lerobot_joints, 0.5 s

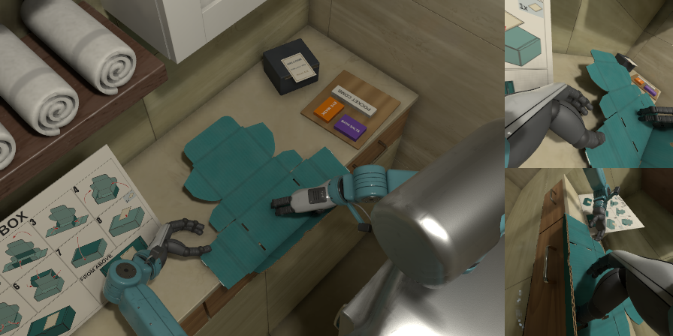R joints 9 31 -38 123 14 -54 -5, 409 -98 876, 36 -2 -93, 61 76 22, 76, tips 14 1 124, 21 91 126, 4 93 126. L joints 38 17 -17 59 82 -76 2, 509 114 898, -48 -75 -45, -88 40 26, 48, tips 15 -15 124, 21 -78 125, 4 -78 126. Torso joints 362. Base. Camera 30 366 2010, 40 -35 -84, -71 -71 -4
{"right_j1.pos": 9.0, "right_j2.pos": 30.7, "right_j3.pos": -37.9, "right_j4.pos": 122.5, "right_j5.pos": 13.7, "right_j6.pos": -53.6, "right_j7.pos": -4.5, "right_grip.pos": 79, "right_thumb_x.pos": 14.2, "right_thumb_y.pos": 1.1, "right_thumb_z.pos": 124.4, "right_index_x.pos": 20.7, "right_index_y.pos": 90.6, "right_index_z.pos": 126.0, "right_middle_x.pos": 4.1, "right_middle_y.pos": 93.2, "right_middle_z.pos": 125.6, "left_j1.pos": 38.3, "left_j2.pos": 17.4, "left_j3.pos": -17.3, "left_j4.pos": 58.7, "left_j5.pos": 82.2, "left_j6.pos": -76.3, "left_j7.pos": 2.0, "left_grip.pos": 50, "left_thumb_x.pos": 15.3, "left_thumb_y.pos": -15.3, "left_thumb_z.pos": 124.2, "left_index_x.pos": 21.0, "left_index_y.pos": -78.5, "left_index_z.pos": 125.1, "left_middle_x.pos": 4.4, "left_middle_y.pos": -78.0, "left_middle_z.pos": 125.5, "t1.pos": 362.1, "forward.pos": 0.0, "left.pos": 0.0, "turn_left.pos": 0.0}

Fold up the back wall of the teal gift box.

{"right_j1.pos": 6.4, "right_j2.pos": 30.2, "right_j3.pos": -38.0, "right_j4.pos": 121.4, "right_j5.pos": 8.8, "right_j6.pos": -49.2, "right_j7.pos": -4.7, "right_grip.pos": 63, "right_thumb_x.pos": 15.8, "right_thumb_y.pos": 13.0, "right_thumb_z.pos": 125.4, "right_index_x.pos": 20.6, "right_index_y.pos": 85.7, "right_index_z.pos": 126.0, "right_middle_x.pos": 4.1, "right_middle_y.pos": 89.2, "right_middle_z.pos": 125.7, "left_j1.pos": 37.5, "left_j2.pos": 12.2, "left_j3.pos": -19.2, "left_j4.pos": 59.4, "left_j5.pos": 79.6, "left_j6.pos": -72.0, "left_j7.pos": 5.2, "left_grip.pos": 50, "left_thumb_x.pos": 15.3, "left_thumb_y.pos": -14.9, "left_thumb_z.pos": 124.3, "left_index_x.pos": 21.0, "left_index_y.pos": -78.8, "left_index_z.pos": 125.3, "left_middle_x.pos": 4.4, "left_middle_y.pos": -78.2, "left_middle_z.pos": 125.6, "t1.pos": 361.6, "forward.pos": 0.1, "left.pos": 0.0, "turn_left.pos": 0.0}
